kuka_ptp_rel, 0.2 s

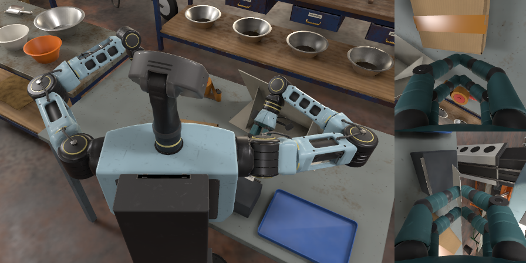R joints 50 80 -54 120 129 -105 -104, 255 -253 985, -63 39 -67, -56 35 75, 0, tips 18 -5 129, 19 6 131, -19 7 130, -19 -5 130. L joints 93 39 -79 93 108 -89 -46, 480 86 1052, -7 -34 -94, 20 92 -34, 0, tips 18 4 130, 19 -5 131, -19 -5 130, -19 4 131. Torso joints 683. Base. Camera -463 -81 1839, 68 2 -73, 1 -100 -1

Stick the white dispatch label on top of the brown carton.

R: PTP_REL {A1 -0.74, A2 -0.18, A3 0.43, A4 -2.61, A5 2.86, A6 4.86, A7 2.25}
R: SET_thumb({thumb_x 1.0, thumb_y -0.5, thumb_z 0.6})
L: PTP_REL {A1 0.01, A2 0.08, A3 0.05, A4 0.37, A5 0.03, A6 0.03, A7 0.31}
